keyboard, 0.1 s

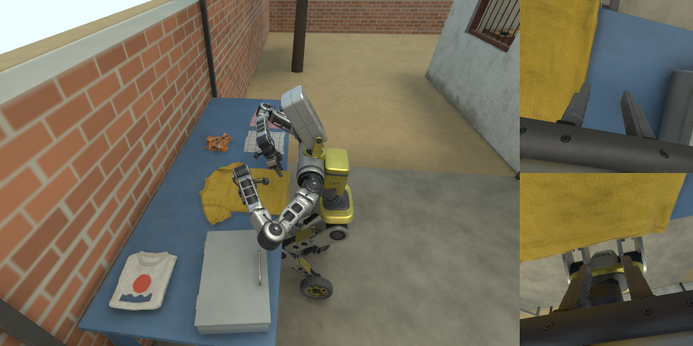R 98 910 1082, 43 90 -4, 11 -1 99, 42. L -36 904 834, 22 97 3, -12 6 -99, 42. Base. Camera 1013, -1 65 76, 100 1 0

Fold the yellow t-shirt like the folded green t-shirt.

R> a3 f1 s21 L> a20 r1 s2 j2
